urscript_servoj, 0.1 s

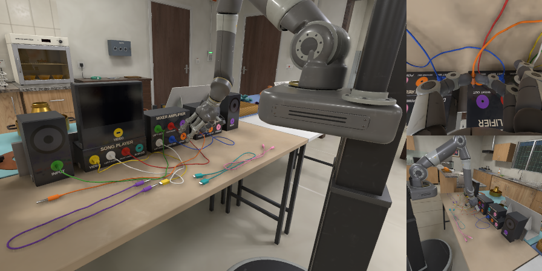R joints 17 46 -10 125 -28 -25 -53, 547 -201 87, 44 -8 -89, 29 96 5, 5, tips 0 -17 159, 30 94 177, 0 12 163, -30 94 177. Torso joints 867. Base. Camera -7 718 437, 47 -82 -32, -86 -51 4
servoj([0.2933, 0.8053, -0.1688, 2.1876, -0.4959, -0.4295, -0.9190])
rq_move(246)
set_thumb([0.000, -0.017, 0.159])
set_index([0.030, 0.094, 0.177])
set_middle([0.000, 0.012, 0.163])
set_ring([-0.030, 0.094, 0.177])
set_torso([0.867])
set_base([0.000, 0.000, 0.0000])

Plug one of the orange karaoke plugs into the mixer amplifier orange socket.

servoj([0.2700, 0.8558, -0.1801, 2.1555, -0.4503, -0.4629, -0.9229])
rq_move(255)
set_thumb([0.000, -0.001, 0.149])
set_index([0.030, 0.093, 0.177])
set_middle([0.000, -0.015, 0.143])
set_base([0.000, 0.000, -0.0002])
